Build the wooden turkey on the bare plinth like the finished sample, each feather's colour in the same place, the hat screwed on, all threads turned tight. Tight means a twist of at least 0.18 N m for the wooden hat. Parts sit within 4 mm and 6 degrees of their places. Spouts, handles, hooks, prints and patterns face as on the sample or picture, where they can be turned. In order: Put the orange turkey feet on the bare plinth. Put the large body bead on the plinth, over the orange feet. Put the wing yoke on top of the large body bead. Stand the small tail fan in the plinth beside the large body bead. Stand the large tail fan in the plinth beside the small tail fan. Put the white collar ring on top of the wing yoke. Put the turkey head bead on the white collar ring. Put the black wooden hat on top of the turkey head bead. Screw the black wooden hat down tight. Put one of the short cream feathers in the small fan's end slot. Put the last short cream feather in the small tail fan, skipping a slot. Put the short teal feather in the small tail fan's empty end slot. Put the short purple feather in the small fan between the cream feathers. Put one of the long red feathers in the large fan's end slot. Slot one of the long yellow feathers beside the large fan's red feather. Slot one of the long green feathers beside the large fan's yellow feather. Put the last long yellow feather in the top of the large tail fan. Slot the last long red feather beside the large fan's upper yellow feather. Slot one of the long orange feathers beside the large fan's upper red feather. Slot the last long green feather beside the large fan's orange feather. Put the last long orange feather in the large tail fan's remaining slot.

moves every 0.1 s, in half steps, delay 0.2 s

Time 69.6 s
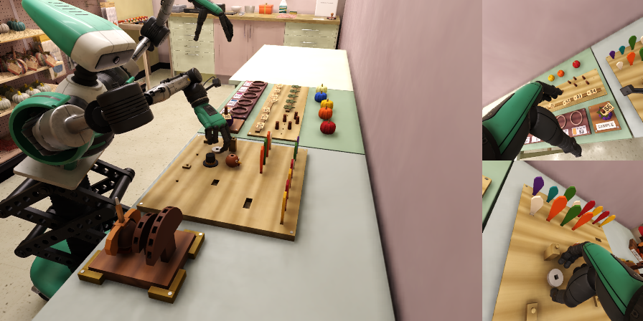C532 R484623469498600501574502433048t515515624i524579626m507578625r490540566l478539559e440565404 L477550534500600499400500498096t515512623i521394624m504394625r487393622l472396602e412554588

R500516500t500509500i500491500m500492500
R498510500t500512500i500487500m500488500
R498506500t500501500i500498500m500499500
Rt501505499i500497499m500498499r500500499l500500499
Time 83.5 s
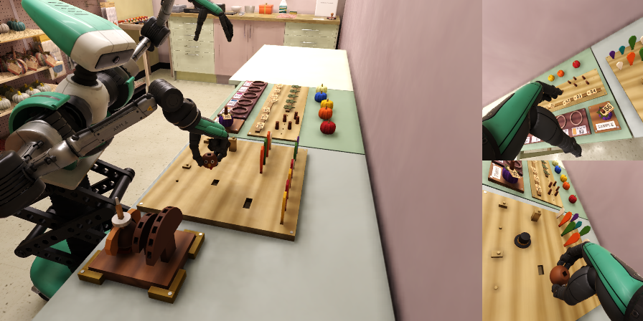C532 R482604415500600501581499559034t515523624i524572625m506572625r490542556l478542551e397585358 L477550534500600499400500498096t515512623i521394624m504394625r487393622l472396602e413554588

R477484462500538500500
R477484462500538500500
R477484464500536500500
R475484464500536500500
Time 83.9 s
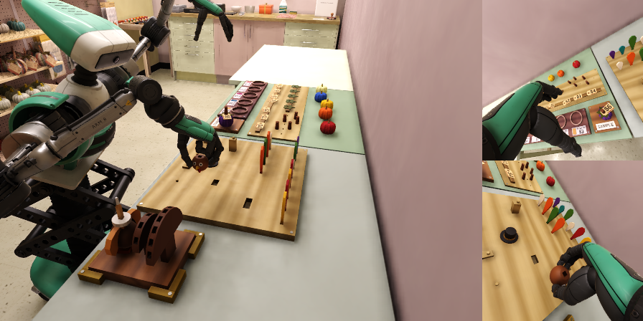C532 R478601406500600501594500534034t515523624i524572625m506572625r490542556l478542551e390587357 L477550534500600499400500498096t515512623i521394624m504394625r487393622l472396602e413554588

R475484462500538500500
R475486464500538502500
R475486464500538502500
R473484464498538500500
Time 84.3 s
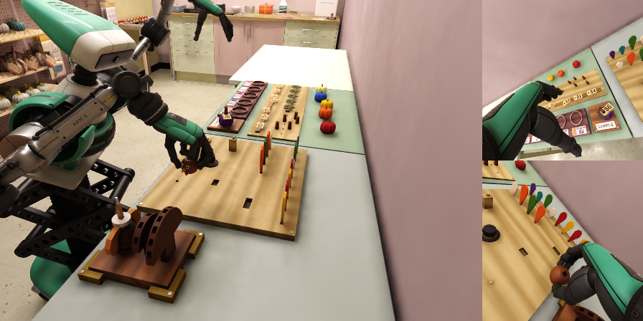C532 R473598398500600501600500507034t515523624i524572625m506572625r490542556l478542551e385589356 L477550534500600499400500498096t515512623i521394624m504394625r487393622l472396602e413554588

R471484462498538500500
R471484462500538502500
R473484464500538502500
R473484464498538500500
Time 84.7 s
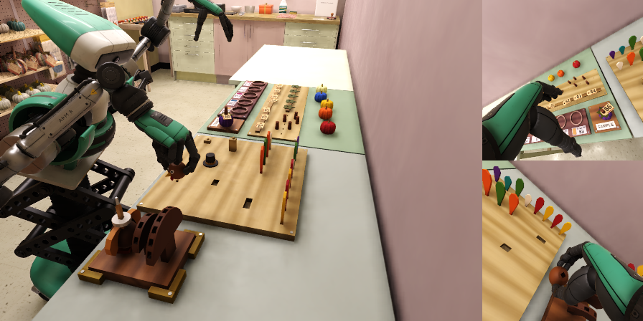C532 R467595390500600501598500479033t515523624i524571625m506572625r490542556l478542551e382590356 L477550534500600499400500498096t515512623i521394624m504394625r487393622l472396602e413554588

R471484464498538500500
R469484461500536502500
R469486461500536502500
R471486464500536500500
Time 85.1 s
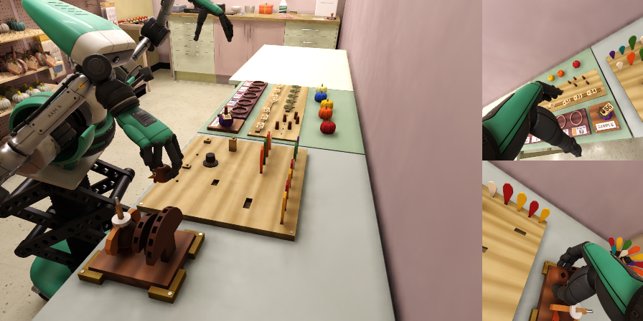C532 R461591382500600500588500452033t515523624i524571625m506572625r490542556l478542551e380591355 L477550534500600499400500498096t515512623i521394624m504394625r487393622l472396602e413554588

R480490476500526500500
R487492485500516500500
R491494489498510502500
R493496489500510502500
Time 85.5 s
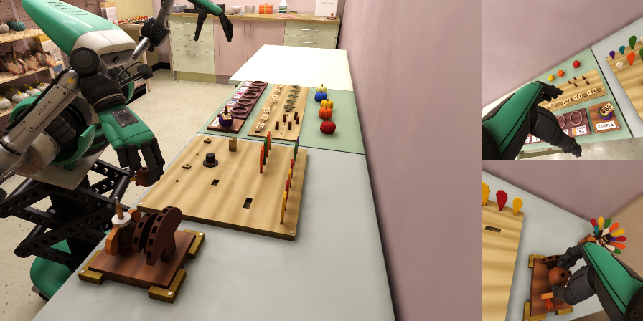C532 R455589375500600501574500432033t515523624i524571625m506572625r490542556l478542551e379591355 L477550534500600499400500498096t515512623i521394624m504394625r487393622l472396602e413554588

R493496491500510500500e496494502
R491496491500510500500e490492501
R491496491500510500500e480480500 Le498498500
R489496489500512502500e478480502
